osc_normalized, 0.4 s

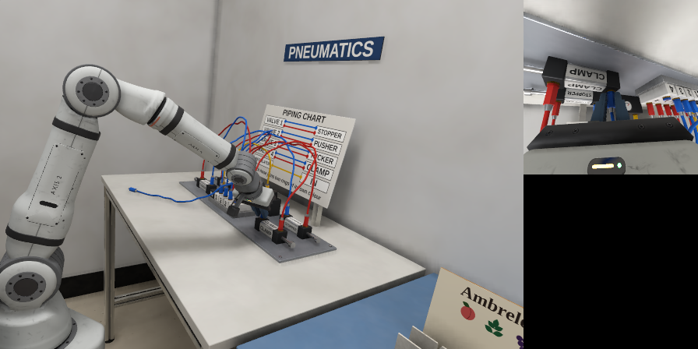R 557 -306 886, 68 -4 -73, 6 100 0, 13. Base. Camera -343 -658 1240, 90 37 -24, 40 -91 11

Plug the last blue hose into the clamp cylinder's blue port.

[0.000, 0.000, 0.000, 0.000, 0.000, 0.000, 0.48, 0.000, 0.000, 0.000]
